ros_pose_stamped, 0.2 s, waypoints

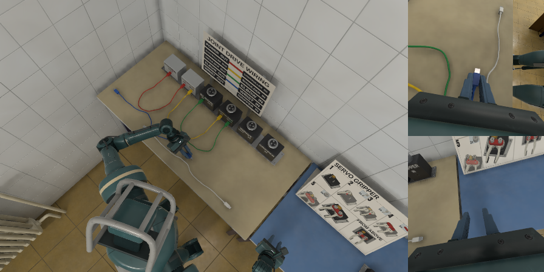R 484 -300 930, 68 18 -71, 25 -97 0, 30. L 371 264 836, 19 -64 -75, -96 -29 0, 15. Base. Camera 171 -124 2262, 21 29 -93, 85 -53 3
right_pose: {position: {x: 0.4835, y: -0.2999, z: 0.9303}, orientation: {x: -0.918, y: -0.119, z: -0.376, w: 0.048}}
right_gripper: {position: 0.0297}
left_pose: {position: {x: 0.3709, y: 0.2644, z: 0.8359}, orientation: {x: 0.750, y: -0.558, z: 0.284, w: 0.213}}
left_gripper: {position: 0.0147}
base: {forward: 0.0000, left: 0.0000, turn_left: 0.000}

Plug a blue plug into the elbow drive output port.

right_pose: {position: {x: 0.4832, y: -0.2999, z: 0.9306}, orientation: {x: -0.918, y: -0.119, z: -0.376, w: 0.048}}
left_pose: {position: {x: 0.3783, y: 0.2917, z: 0.8699}, orientation: {x: 0.782, y: -0.511, z: 0.297, w: 0.196}}
left_gripper: {position: 0.0000}
